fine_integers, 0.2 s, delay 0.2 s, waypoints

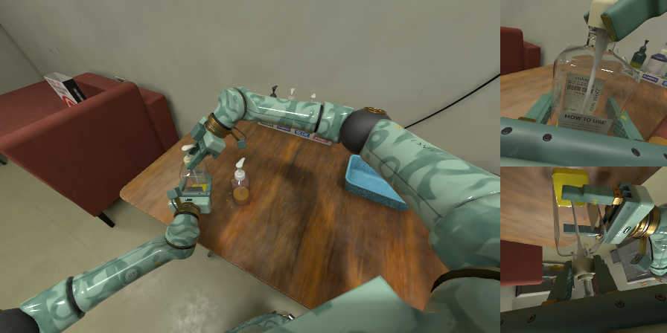R 566 11 180, 0 71 -71, -100 0 0, 31. L 576 9 81, 94 -32 -13, -32 -95 -2, 72. Base. Head -20 48. Camera 167 -27 557, 63 -23 -74, -34 -94 0
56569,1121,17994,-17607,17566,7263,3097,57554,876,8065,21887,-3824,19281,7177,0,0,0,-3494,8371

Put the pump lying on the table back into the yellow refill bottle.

56550,1104,17610,-17654,17643,7185,2362,57532,900,8093,21903,-3808,19241,6633,-36,-23,-6,-3468,8367
